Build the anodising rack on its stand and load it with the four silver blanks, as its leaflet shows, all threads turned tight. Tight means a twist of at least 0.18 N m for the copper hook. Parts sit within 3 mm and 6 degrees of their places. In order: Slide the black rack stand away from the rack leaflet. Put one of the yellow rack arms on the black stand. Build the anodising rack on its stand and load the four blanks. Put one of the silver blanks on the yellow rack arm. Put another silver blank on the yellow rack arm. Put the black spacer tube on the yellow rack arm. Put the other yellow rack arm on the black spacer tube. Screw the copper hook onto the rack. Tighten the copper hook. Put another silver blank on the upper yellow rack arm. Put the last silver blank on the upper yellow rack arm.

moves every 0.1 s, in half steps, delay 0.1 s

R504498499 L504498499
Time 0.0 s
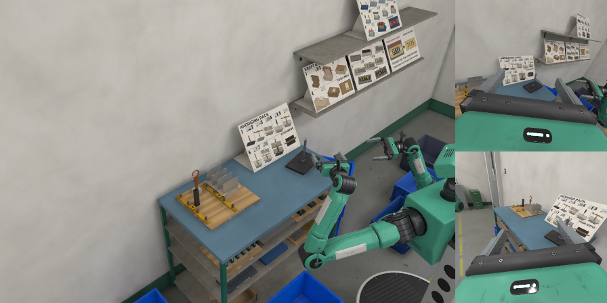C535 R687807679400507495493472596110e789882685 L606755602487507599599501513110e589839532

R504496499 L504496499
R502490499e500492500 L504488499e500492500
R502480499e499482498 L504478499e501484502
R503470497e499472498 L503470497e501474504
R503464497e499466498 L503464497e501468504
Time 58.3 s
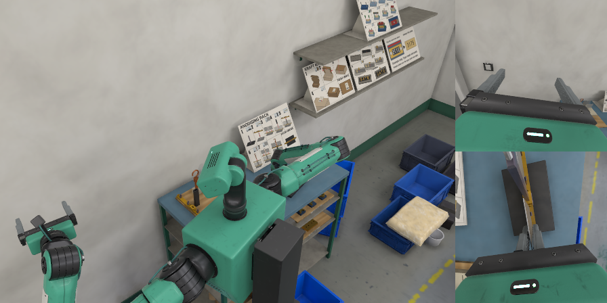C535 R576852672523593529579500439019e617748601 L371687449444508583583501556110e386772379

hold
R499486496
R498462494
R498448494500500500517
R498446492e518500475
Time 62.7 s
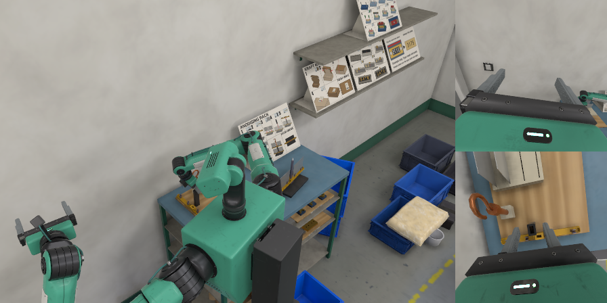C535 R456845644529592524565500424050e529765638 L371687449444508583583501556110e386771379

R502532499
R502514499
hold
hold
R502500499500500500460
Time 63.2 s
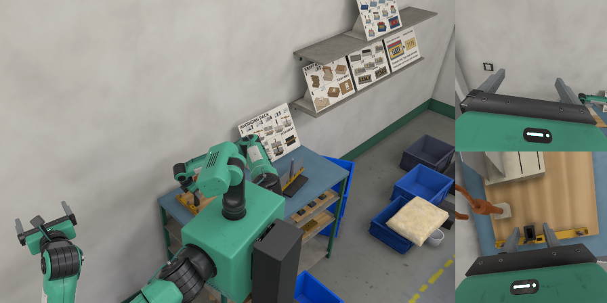C535 R457853644529593525565500424050e528769637 L371687449444508583583501556110e386771379

R502500499500500500460
R502500499500500500460
R502498499500500500474
hold
hold
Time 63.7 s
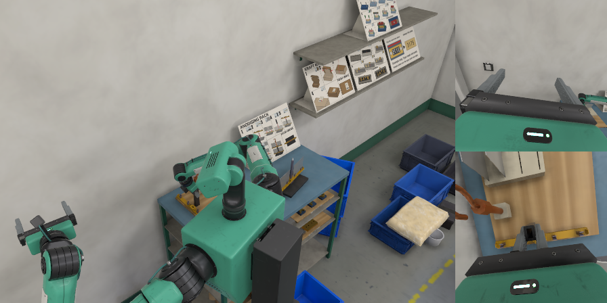C535 R457853644529592525565500424018e528769637 L371687449444508583583501556110e386771379

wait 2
R502476499e497484503
R504454499
R511450501
R522462505
R545468515500498500500
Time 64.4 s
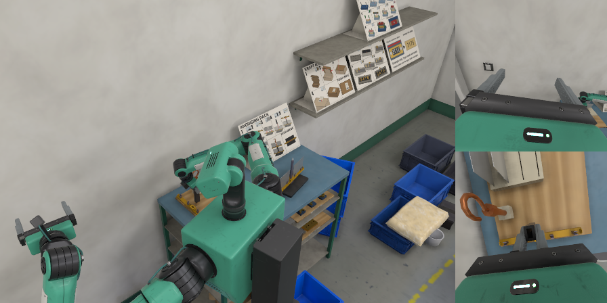C535 R458845644529592525565500424018e530765638 L371687449444508583583501556110e387771378

R570470523
R590468530500496500500
R602466534
R604466533500496500500
R604466533500496500500
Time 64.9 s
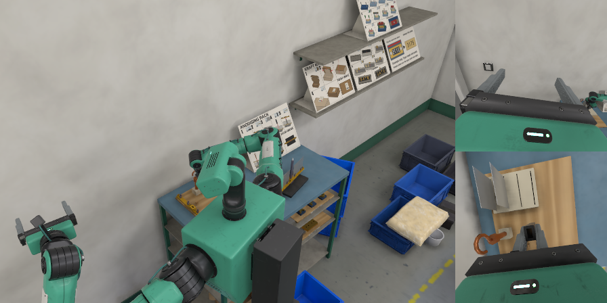C535 R478837651528593526567500426018e550760638 L371687449444507583583501556110e386771378

R604464535499496498500
R604464535499494498500
R606466534500494500500
R606466533500494500500
R606466533
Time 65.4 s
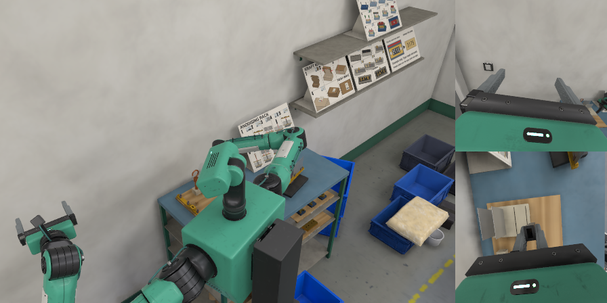C535 R506828661527593527571500429018e578755631 L371687449444508583583501556110e386771378

R604466533502496499500
R604466533502494499500
R606466533499494498500
R606466534499494498500e568496445
R606466534500494500500e564500444
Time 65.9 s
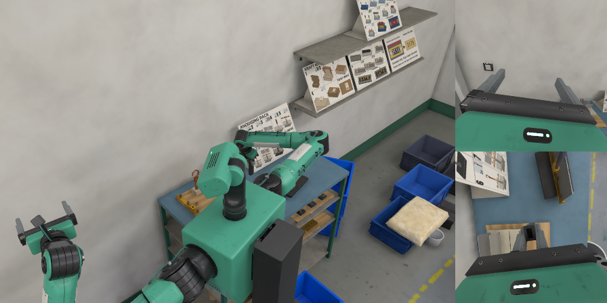C535 R533819670526592528574500433018e600752618 L371687449444508583583501556110e386771378

R604466533502496499500e558500446
R604464533502496499500e549498450
R604466533500496500500e543498452
R603468531500496500500e537502453
R601468530500496500500e533502458
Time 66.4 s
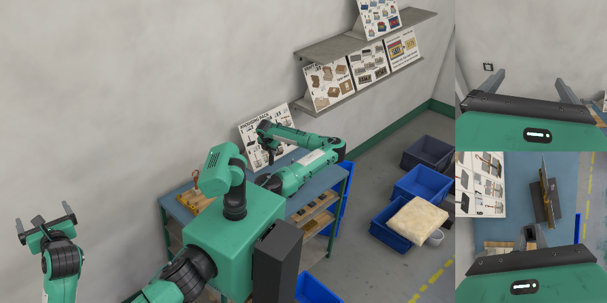C535 R560811680524593529577500436018e615751603 L371687449444508583583501556110e387771378

R594470529502496499500e526502464
R574474524
R552482516
R529490507499498498500
R513494501
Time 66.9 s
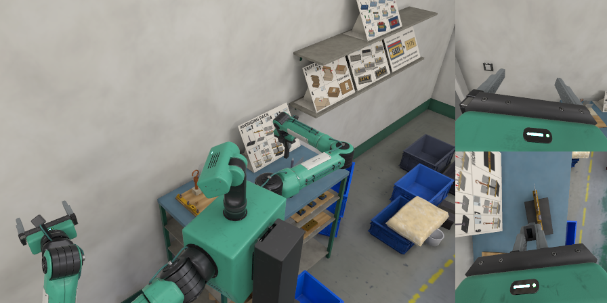C535 R580805687524592530579500438018e621752595 L371687449444508583583501556110e386771379

R504496499
hold
hold
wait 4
R499496496
hold
